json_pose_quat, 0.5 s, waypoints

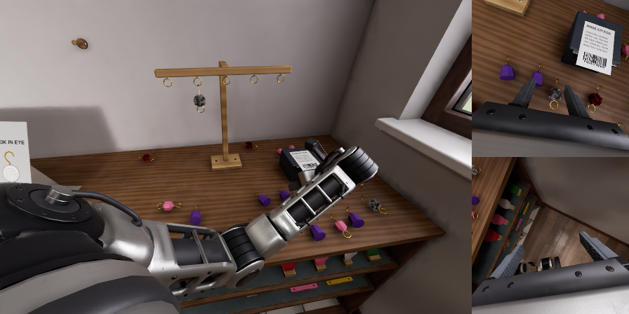R 376 -240 931, 34 0 -94, -1 -100 0, 110. L 546 180 855, 32 50 -80, 83 -55 -1, 56. Base. Head 41 35. Camera 106 58 1248, 61 54 -57, 66 -75 0
{"right": {"position": [0.376, -0.240, 0.931], "rotation": [0.000, 0.985, -0.003, 0.173], "gripper": 0.110}, "left": {"position": [0.546, 0.180, 0.855], "rotation": [0.154, -0.837, -0.448, -0.273], "gripper": 0.056}, "base": [0.000, 0.000, 0.000], "head": [0.721, 0.612]}

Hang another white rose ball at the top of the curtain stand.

{"right": {"rotation": [-0.001, 0.985, 0.001, 0.173]}, "left": {"position": [0.560, 0.159, 0.842], "rotation": [0.126, -0.850, -0.459, -0.228]}}
